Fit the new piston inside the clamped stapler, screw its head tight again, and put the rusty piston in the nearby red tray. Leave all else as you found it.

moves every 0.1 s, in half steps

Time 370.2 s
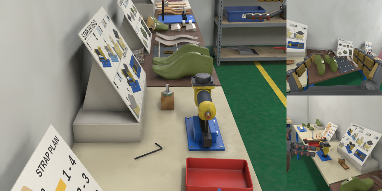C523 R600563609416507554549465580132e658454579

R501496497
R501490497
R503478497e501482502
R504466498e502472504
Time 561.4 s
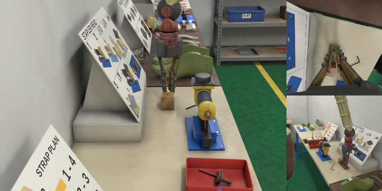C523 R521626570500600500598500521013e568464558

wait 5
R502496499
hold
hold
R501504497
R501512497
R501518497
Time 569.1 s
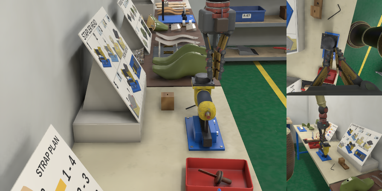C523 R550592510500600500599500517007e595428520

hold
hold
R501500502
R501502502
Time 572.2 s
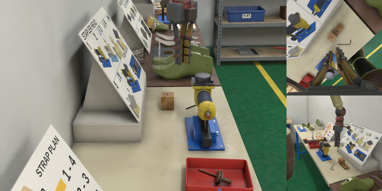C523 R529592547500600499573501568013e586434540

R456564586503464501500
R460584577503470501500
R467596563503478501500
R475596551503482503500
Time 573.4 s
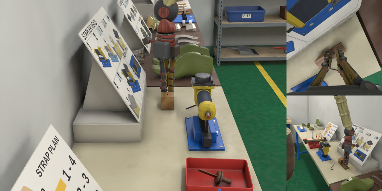C523 R519626565500600499555500584013e567464555

hold
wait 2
R501498497
hold
hold
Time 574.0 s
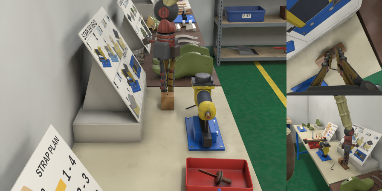C523 R518626565500600499555500584013e567465554

hold
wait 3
R502504499
R502512499
R504516498
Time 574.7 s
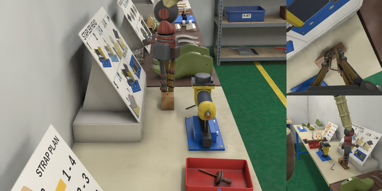C523 R519628565500600499555500584013e567466554

R502514499
R503508501
hold
hold
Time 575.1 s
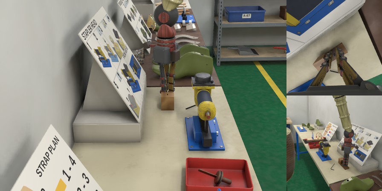C523 R518630565500600499555500584013e566468555

R504496498501500502487
hold
R502498499500500500500
hold
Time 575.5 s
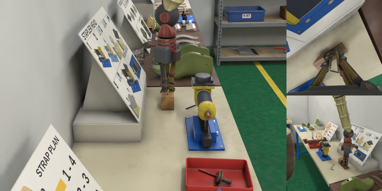C523 R519630565500600500555500584011e566467555

hold
hold
hold
hold
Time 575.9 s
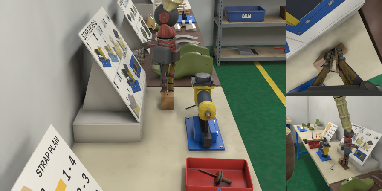C523 R518630565500600499555500584006e566468555

hold
hold
R502482499
R502466499
R502450499
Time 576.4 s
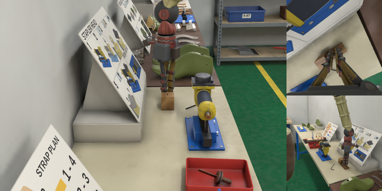C523 R519626565500600500555501583006e567465554

R503450501
R503464501
hold
hold
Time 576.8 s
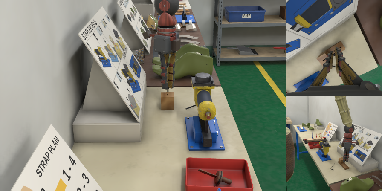C523 R519621565500600499555500583006e569460554

hold
hold
R504472498
R504446498500498500500
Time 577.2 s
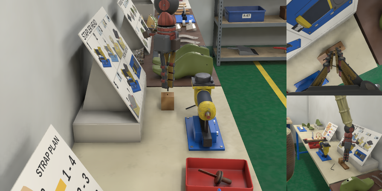C523 R519618565500600500555501584006e570459554

R506416493500492500500
R512406483500486500500
R514396474502478499500
R521396464502472499500
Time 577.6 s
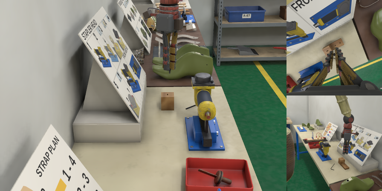C523 R521600561499600500545500589006e577445550

R527408453501472497500
R534424440499476498500
R541450426499482498500
R549470414499486498500
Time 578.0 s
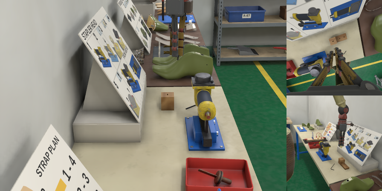C523 R528587549499600501531499595006e587432542

R557490404499490498500
R558496401497492499500
R554502407497494499500
R545504420498496501500
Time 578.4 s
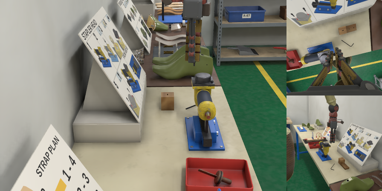C523 R538587530500600501526499597006e593428532

R530518449
R514524478
R505520498497500499500
hold
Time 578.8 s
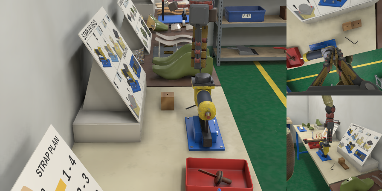C523 R541589525500600500525500597006e592429528

hold
hold
hold
hold
hold
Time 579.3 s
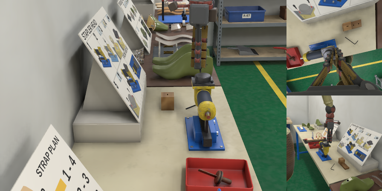C523 R541589525500600500525500597006e592429528

R492514501
R481520502
R477526502
R479518503
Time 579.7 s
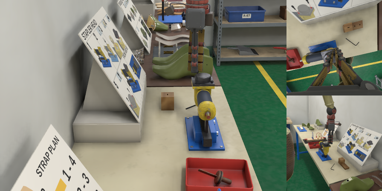C523 R538593525500600500525500597006e589432528

hold
hold
hold
hold
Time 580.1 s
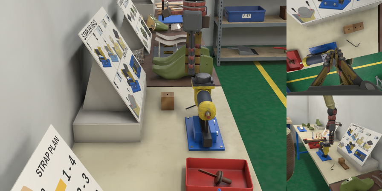C523 R536594525500600500525500597006e588433528

hold
hold
hold
R500496504
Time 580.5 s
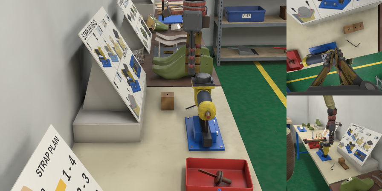C523 R536594525500600500525500597006e588433528

hold
hold
hold
R503498501
R502502499
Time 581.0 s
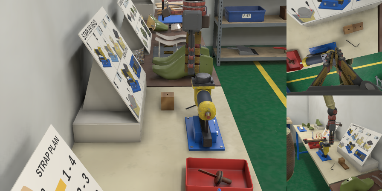C523 R536594526500600500525500597006e588433529

R502504499
R503496501
hold
hold
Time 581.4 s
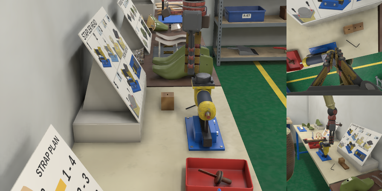C523 R536594525500600500525500597006e588433528

R503498503
hold
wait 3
R501494502
hold
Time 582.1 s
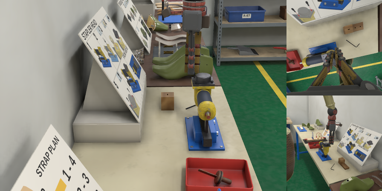C523 R536593525500600500525500597006e588433529

hold
R501498502
hold
R501500502
R503502501
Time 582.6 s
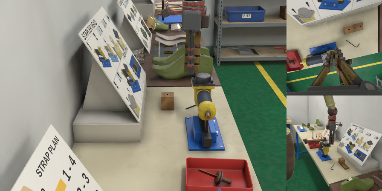C523 R536594525500600500525500597006e588433529

R503502503
R503496501
hold
hold
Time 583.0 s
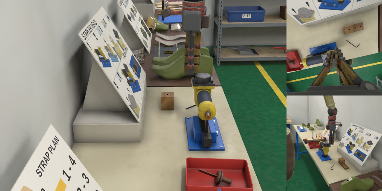C523 R536594525500600500525500597006e588433528

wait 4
R503496503
R503494503
R505494502
hold
R505498502
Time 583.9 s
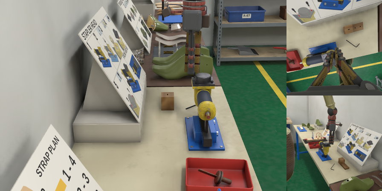C523 R536593525500600500525500597006e588433529

R505500502
hold
R503502501
hold
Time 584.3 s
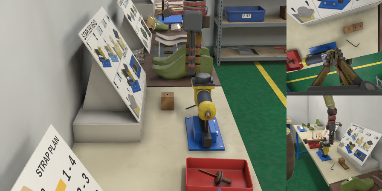C523 R537594525500600500525500597006e588433529

R503496501
hold
hold
hold
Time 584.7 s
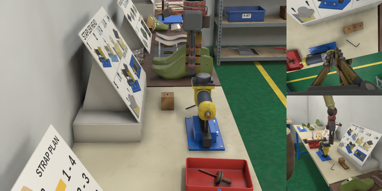C523 R537594525500600500525500597006e588433528

hold
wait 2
R501496502
R500494500
R498494501
